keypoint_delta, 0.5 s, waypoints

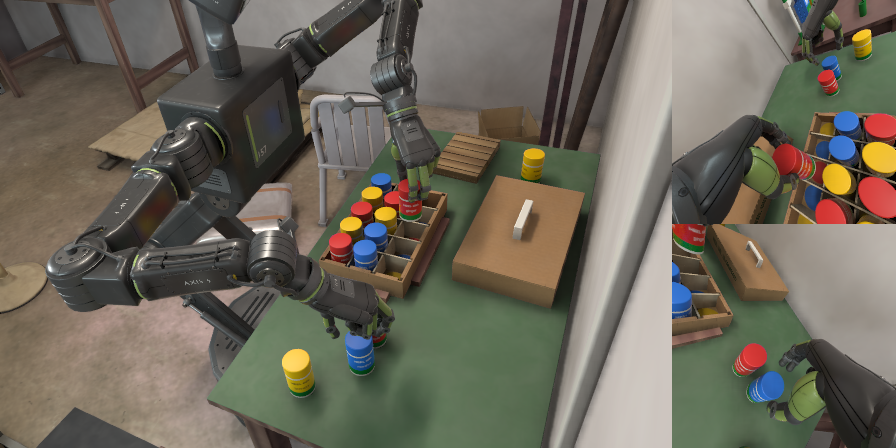R -42 716 571, 0 100 0, 100 0 8, 55, tips 15 12 124, 24 82 126, 6 82 125, -10 40 66, -22 39 60. L 79 659 868, 0 100 0, -33 0 94, 40, tips 15 -18 124, 24 -72 125, 6 -73 125, -10 -43 56, -22 -41 51. Base. Camera 821, -7 65 76, 99 10 0

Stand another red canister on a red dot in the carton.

R501500502496501499505501500t500500500i500500500m500500500r500500499l500500500 L502501502504500486496500513t501482496i499508499m501509498r500501501l500500500 B501500500
